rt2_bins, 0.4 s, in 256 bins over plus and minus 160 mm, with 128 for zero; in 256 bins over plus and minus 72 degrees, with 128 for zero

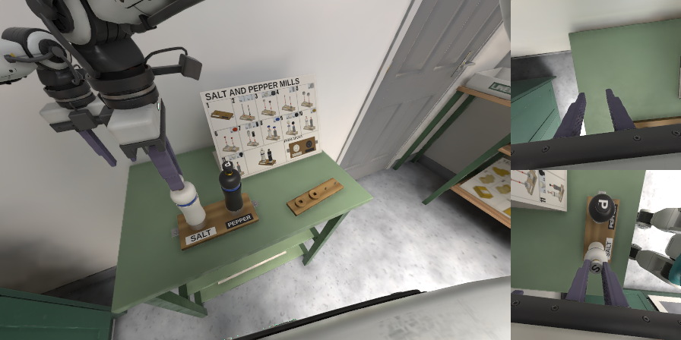R 408 96 204, 0 0 -100, -99 -14 0, 23. L 580 280 141, 0 0 -100, 21 -98 0, 40. Base. Camera 148 -17 471, 68 -14 -72, -21 -98 0

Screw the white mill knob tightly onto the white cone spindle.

0 128 128 128 128 128 129 183 128 128 128 128 128 128 175 128 128 128
